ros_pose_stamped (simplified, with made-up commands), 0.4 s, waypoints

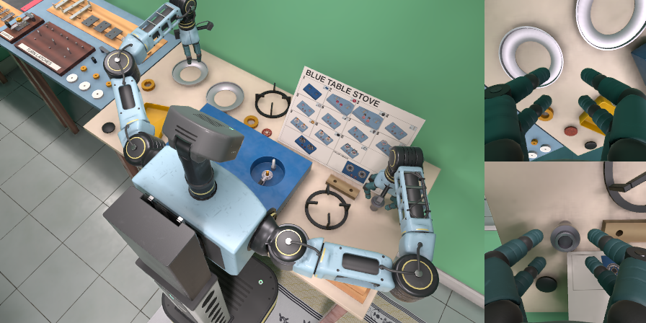R 439 -357 81, 0 0 -100, 0 100 0, 48, tips 19 -32 131, 19 32 131, -19 33 131, -19 -32 131. L 520 469 165, -1 0 -100, -60 -80 0, 33, tips 18 24 131, 19 -24 131, -19 -24 131, -19 24 131. Base. Camera -206 -340 1120, 41 34 -85, 60 -80 -3
right_pose: {position: {x: 0.4394, y: -0.3568, z: 0.0809}, orientation: {x: 0.002, y: -1.000, z: 0.000, w: 0.001}}
right_gripper: {position: 0.0478}
right_thumb: {thumb_x: 0.0185, thumb_y: -0.0317, thumb_z: 0.1314}
right_index: {index_x: 0.0186, index_y: 0.0323, index_z: 0.1310}
right_middle: {middle_x: -0.0186, middle_y: 0.0325, middle_z: 0.1314}
right_ring: {ring_x: -0.0186, ring_y: -0.0321, ring_z: 0.1312}
left_pose: {position: {x: 0.5205, y: 0.4689, z: 0.1652}, orientation: {x: 0.948, y: -0.318, z: -0.003, w: 0.001}}
left_gripper: {position: 0.0327}
left_thumb: {thumb_x: 0.0183, thumb_y: 0.0245, thumb_z: 0.1306}
left_index: {index_x: 0.0186, index_y: -0.0244, index_z: 0.1308}
left_middle: {middle_x: -0.0186, middle_y: -0.0244, middle_z: 0.1309}
left_ring: {ring_x: -0.0186, ring_y: 0.0244, ring_z: 0.1309}
base: {forward: 0.0000, left: 0.0000, turn_left: 0.000}

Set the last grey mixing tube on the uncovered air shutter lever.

right_pose: {position: {x: 0.4391, y: -0.3566, z: 0.0513}, orientation: {x: 0.002, y: -1.000, z: 0.000, w: 0.001}}
right_gripper: {position: 0.0324}
right_thumb: {thumb_x: 0.0185, thumb_y: -0.0227, thumb_z: 0.1314}
right_index: {index_x: 0.0186, index_y: 0.0245, index_z: 0.1311}
right_middle: {middle_x: -0.0186, middle_y: 0.0237, middle_z: 0.1314}
right_ring: {ring_x: -0.0186, ring_y: -0.0243, ring_z: 0.1312}
left_pose: {position: {x: 0.5205, y: 0.4688, z: 0.1652}, orientation: {x: 0.948, y: -0.318, z: -0.003, w: 0.001}}
left_gripper: {position: 0.0324}
left_thumb: {thumb_x: 0.0184, thumb_y: 0.0246, thumb_z: 0.1305}
left_index: {index_x: 0.0186, index_y: -0.0241, index_z: 0.1308}
left_middle: {middle_x: -0.0186, middle_y: -0.0245, middle_z: 0.1308}
left_ring: {ring_x: -0.0186, ring_y: 0.0245, ring_z: 0.1308}
